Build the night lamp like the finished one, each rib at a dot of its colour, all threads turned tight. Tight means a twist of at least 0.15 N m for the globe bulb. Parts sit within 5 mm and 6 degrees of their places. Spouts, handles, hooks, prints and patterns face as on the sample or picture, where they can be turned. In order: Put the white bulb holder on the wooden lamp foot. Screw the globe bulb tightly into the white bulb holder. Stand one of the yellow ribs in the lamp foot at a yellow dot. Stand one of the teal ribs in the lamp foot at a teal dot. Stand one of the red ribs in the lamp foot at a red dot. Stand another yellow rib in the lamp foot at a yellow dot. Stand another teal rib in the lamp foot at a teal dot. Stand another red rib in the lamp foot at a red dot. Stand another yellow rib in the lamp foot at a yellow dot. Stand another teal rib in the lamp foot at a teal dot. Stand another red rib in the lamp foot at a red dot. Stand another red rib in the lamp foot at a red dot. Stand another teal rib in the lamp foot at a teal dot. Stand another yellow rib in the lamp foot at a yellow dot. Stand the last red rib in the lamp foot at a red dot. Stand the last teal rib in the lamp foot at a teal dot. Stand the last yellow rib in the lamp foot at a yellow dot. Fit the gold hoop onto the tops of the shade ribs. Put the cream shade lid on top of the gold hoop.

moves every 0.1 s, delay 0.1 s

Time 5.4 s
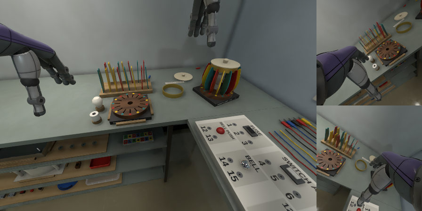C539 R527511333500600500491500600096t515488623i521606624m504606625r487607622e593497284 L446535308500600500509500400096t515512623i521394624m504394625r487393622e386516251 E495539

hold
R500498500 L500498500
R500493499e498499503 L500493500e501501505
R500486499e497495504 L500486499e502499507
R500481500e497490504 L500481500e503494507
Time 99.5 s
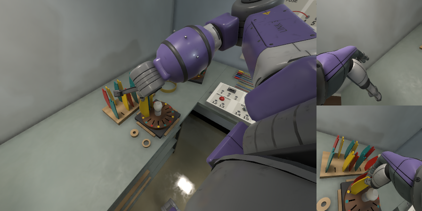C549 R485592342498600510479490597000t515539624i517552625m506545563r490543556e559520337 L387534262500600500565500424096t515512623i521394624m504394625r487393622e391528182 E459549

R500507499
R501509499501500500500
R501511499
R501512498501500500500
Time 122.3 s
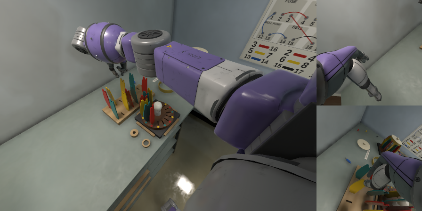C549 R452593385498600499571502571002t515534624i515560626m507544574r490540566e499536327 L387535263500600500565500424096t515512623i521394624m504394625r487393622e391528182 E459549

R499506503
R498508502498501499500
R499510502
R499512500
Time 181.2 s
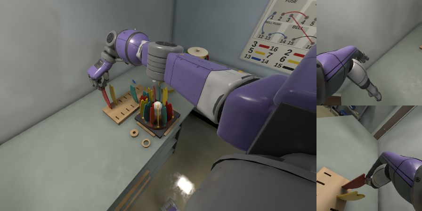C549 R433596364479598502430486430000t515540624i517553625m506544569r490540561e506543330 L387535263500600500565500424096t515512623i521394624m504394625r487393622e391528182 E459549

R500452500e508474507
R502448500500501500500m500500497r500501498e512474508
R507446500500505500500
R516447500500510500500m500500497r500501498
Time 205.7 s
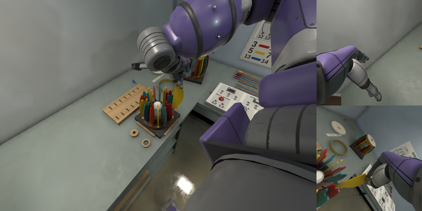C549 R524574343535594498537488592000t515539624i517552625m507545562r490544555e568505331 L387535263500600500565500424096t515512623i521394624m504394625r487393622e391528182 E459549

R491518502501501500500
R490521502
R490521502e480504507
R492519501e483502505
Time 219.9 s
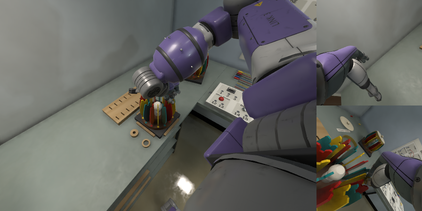C549 R518596343535594498537488592000t514538624i516555626m507545562r490544555e554515337 L387535263500600500565500424096t515512623i521394624m504394625r487393622e391529182 E459549

R500465508500496501500t500496500r500498505
R500455518500493503500t500498500m500499507r500497506e530483489
R500450529500490504500m500497506r500498507e538489485
R499451539500486506500m500499507r500499505e544507485
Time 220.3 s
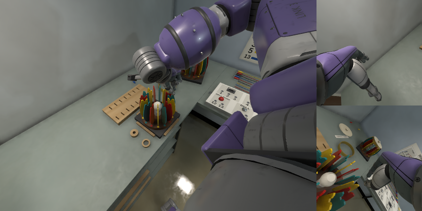C549 R518582348533594501531489594003t514534624i516560625m507545565r490541560e563509334 L387535263500600500565500424096t515512623i521394624m504394625r487393622e391529182 E459549

R500454548499482507500m500500505r500500504e541517485
R501464552499481507500r500500502e533520488
R500476552499480508500m499500502
R499491554498480508500
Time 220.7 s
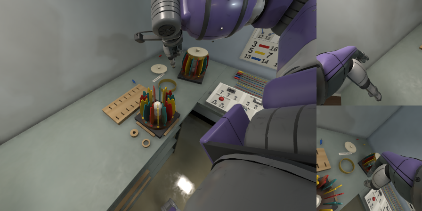C549 R518562367522597506509492599002t515534624i516560625m507543573r490540565e579514328 L387535263500600500565500424096t515512623i521394624m504394625r487393622e391529182 E459549

R499504554497480507500
R499518554497480507500
R499528553497480507500
R499538551497481507500
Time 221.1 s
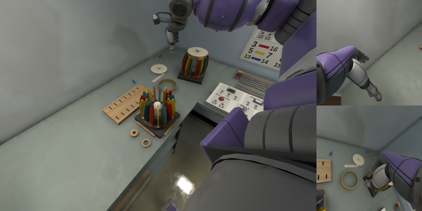C549 R517563390510599505480497598002t515534624i516560625m506543574r490540566e583518326 L387535263500600500565500424096t515512623i521394624m504394625r487393622e391529182 E459549

R499544545497483506500
R499546534497487504500e477506513
R499547523498491503500e478508512
R498546511
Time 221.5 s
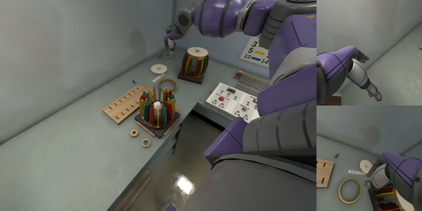C549 R517580409501600500457500590002t515534624i516560625m506543574r490540566e575521331 L387535263500600500565500424096t515512623i521394624m504394625r487393622e391529182 E459549

R499547503
R499546500
R499546499
R500545500
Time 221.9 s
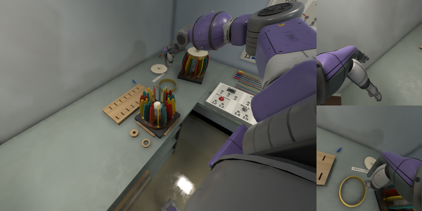C549 R516599412500600500453500589002t515534624i516560625m506543574r490540566e570526334 L387535263500600500565500424096t515512623i521394624m504394625r487393622e391528182 E459549

R500545500
R500540500
R500534500
R499522500
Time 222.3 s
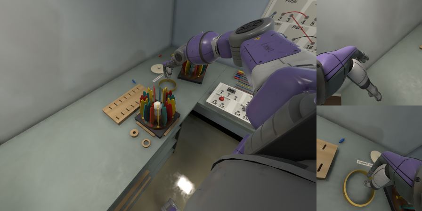C549 R517618412500600500454500589002t515534624i516560625m506543574r490540566e564535336 L387535263500600500565500424096t515512623i521394624m504394625r487393622e391528182 E459549

R500513500
R500506500
R500502500
hold
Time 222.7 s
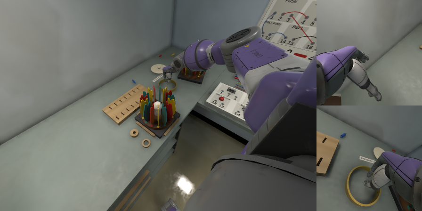C549 R516625412500600500454500589002t515534624i516560625m506543574r490540566e561539336 L387535263500600500565500424096t515512623i521394624m504394625r487393622e391528182 E459549

hold
Rt500499500
Rt500492502i499511501m500501505r500500501
Rt499469502i498535499m499511523r499502516
Rt500447493i500555490m498546540r497525542
Rt499443483i504551485m498577530r496561546
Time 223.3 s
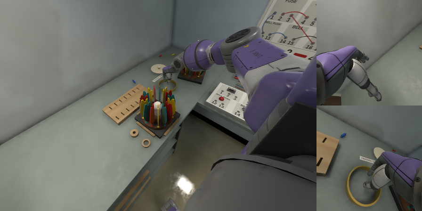C549 R516625412500600500454500589020t514524627i515573626m506545582r490540570e561539336 L387535263500600500565500424096t515512623i521394624m504394625r487393622e391528182 E459549

Rt499459481i504535484m499575509r497587520
Ri504518489r500567497
Rt501492493i503508494
Rr501509494
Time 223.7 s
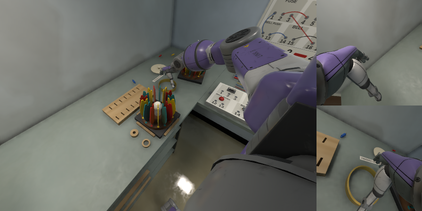C549 R516625412500600500454500589096t513466609i518627610m504627611r486622610e561539336 L387535263500600500565500424096t515512623i521394624m504394625r487393622e391528182 E459549

Rt501500500i502498501m501500500r500500501
R501503500t501505503i501496503m500498501r500498502
R502507501t500502501i500498502m500497502
R502510501t500503502i500499501m500498501
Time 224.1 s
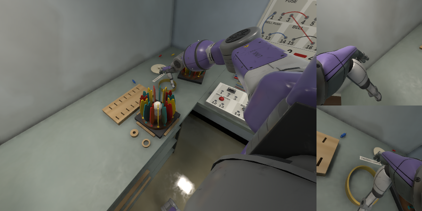C549 R517625412500600500454500589096t515465608i521628609m504630609r487629607e561539336 L387535263500600500565500424096t515512623i521394624m504394625r487393622e391528182 E459549

R502511501t500506504i500497502m500497501
R501513500t500499500i500499501m500499500
R501513500t500503502i500497502m500498501r500494505
R500511501t500501502i500497503m500497504r500495504
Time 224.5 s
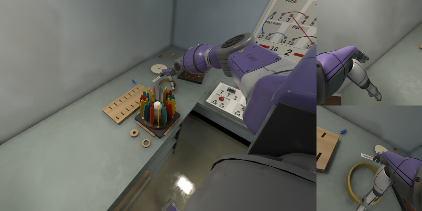C549 R517630412500600500454500589096t515470611i521625611m504626610r487628607e559543336 L387535263500600500565500424096t515512623i521394624m504394625r487393622e391528182 E459549

R500507501t500508506i500491507m500492508r500490507
R500503500t500509506i500489508m500490508r500489508
R500501500t500508505i500492506m500489508r500495504
Ri500495503m500495503r500495503
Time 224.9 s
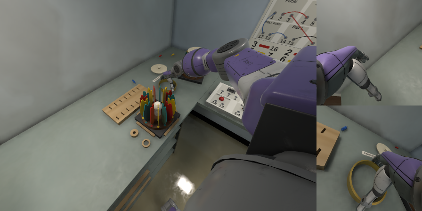C549 R517634412500600500454500589096t515475616i521617617m504619617r487618615e558545336 L387535263500600500565500424096t515512623i521394624m504394625r487393622e391528182 E459549

Rt500495498i500498501m500500499r500496502
Rt500499499i500494502m500499499r500495503
Rt500506502i500492503m500497500
Rt500512505i500490504m500495502
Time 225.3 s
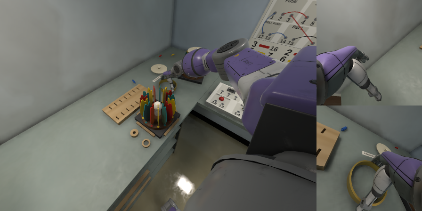C549 R517634412500600500454500589096t515474616i521614619m504615619r487612619e558546336 L387535263500600500565500424096t515512623i521394624m504394625r487393622e391528182 E459549

Rm500496501
R500499500t500513504i499486505m500493503r500496502
R500494500t500514504i499486505m500493503
R500487500i499485505m500493503r500497501
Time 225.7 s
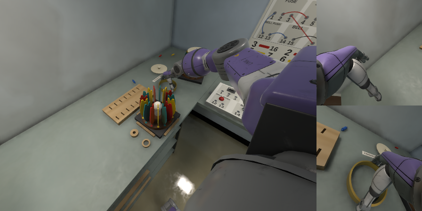C549 R517634412500600500454500589096t515478618i521613620m504613620r487610620e558545336 L387535263500600500565500424096t515512623i521394624m504394625r487393622e391528182 E459549

R500473500r500496501
R499461498500499500500e516473500
R499451493500496500500t497512504r501496501e524469496
R497447485500492500500e530472492
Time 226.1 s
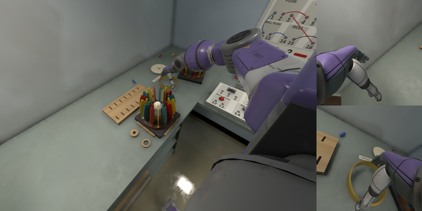C549 R517623412500600500453500588096t517479618i521613620m504613622r487609621e563538336 L387535263500600500565500424096t515512623i521394624m504394625r487393622e391528182 E459549

R494445472500485500500
R491444461499478500500
R489445453499474499500
R487444447499471500500t497512503i500486505r501497501
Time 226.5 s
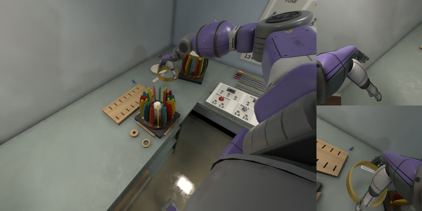C549 R515600401500600501436499577096t516478618i521613620m504612622r487609621e578528330 L387535263500600500565500424096t515512623i521394624m504394625r487393622e391529182 E459549

R487450444499469500500
R487460444499469500500
R487473444499469500500t497509502i499487504m501494501
R487485445499469500500t497507502i499488504m501495501
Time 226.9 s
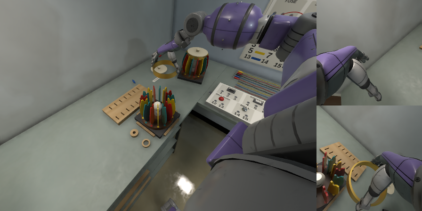C549 R509579378500600501409500542096t516479618i522613620m504613622r488609621e589526323 L387535263500600500565500424096t515512623i521394624m504394625r487393622e391529182 E459549

R487498447499470500500t497506501r500496501
R488509449499471500500t497509502i499486505m500494501
R490520460499477500500t497511503i499485505
R492527470499483500500t498512504i499484505
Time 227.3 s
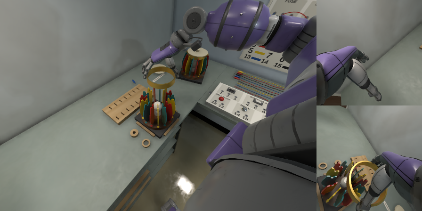C549 R504577355500600501400500500096t515478618i522613621m504613622r488609621e592527321 L387535263500600500565500424096t515512623i521394624m504394625r487393622e391529182 E459549

R496523483499491500500
R499514494499496501500r501496501
R500507498
R500502500500500500500t498511503i499487504
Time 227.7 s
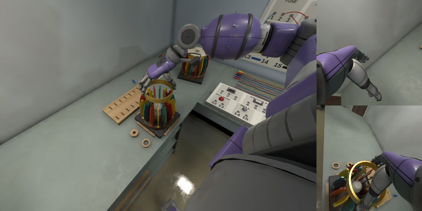C549 R502586347500600500401500483096t515478618i522613621m504612622r488609621e591528321 L387535263500600500565500424096t515512623i521394624m504394625r487393622e391529182 E459549

R500500500t499509503
hold
Rt499508502i499488504m501495501
Rt498508502
Rr500497501
Rt498510503i499486505m500495501r500496501
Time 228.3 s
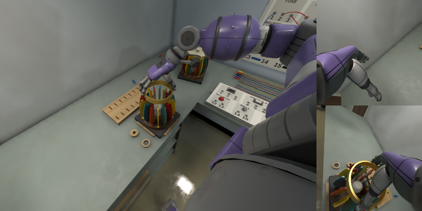C549 R502587347500600500401500483096t515478618i522613621m504612622r488609621e591528321 L387535263500600500565500424096t515512623i521394624m504394625r487393622e391529182 E459549

R499500500t498512504i499485505
R499503500m500494501
R499507500499500500500t498511503
R499510501t498509502i498487504m501495501
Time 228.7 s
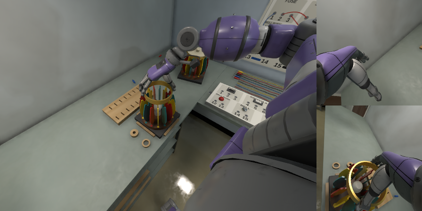C549 R502588347500600500401500483096t515478618i522613621m504612622r487608621e591528321 L387535263500600500565500424096t515512623i521394624m504394625r487393622e391529182 E459549

R499512501t498507502i498488504m501496501
R499511500
R500509499t498509503i499485505m500495501
R500506500t498511503
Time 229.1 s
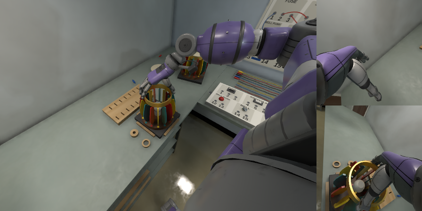C549 R502592347500600499401500483096t515478618i521613621m504613622r487608621e590529322 L387535263500600500565500424096t515512623i521394624m504394625r487393622e391529182 E459549

R500505500
Rt498509502i499487504m501495501
hold
hold
Rt499504502i499494503m500498501r501498501
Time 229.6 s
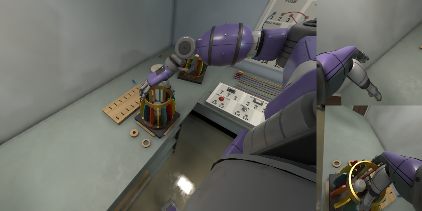C549 R502594347500600499401500483096t515479618i521613620m504613622r487609621e589529323 L387535263500600500565500424096t515512623i521394624m504394625r487393622e391529182 E459549

Rt500500501i500500501m499500500r500499500
Rt500499499i500501499m500501499r500501499
Rt500499499i500501499m500501499r500502499
Rt500498498m500502498r500502499
Rt500498498i500502498m500503498r500503498
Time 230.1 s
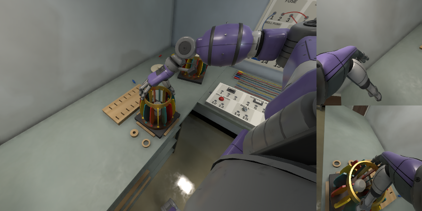C549 R502594347500600499401500483096t516476617i521615619m504614621r487611620e589529322 L387535263500600500565500424096t515512623i521394624m504394625r487393622e391529182 E459549

Rt499492495i500510492m500508494r500509494
Rt500489491i500514488m500513490r500518487
Rm500512490
Rr500511491
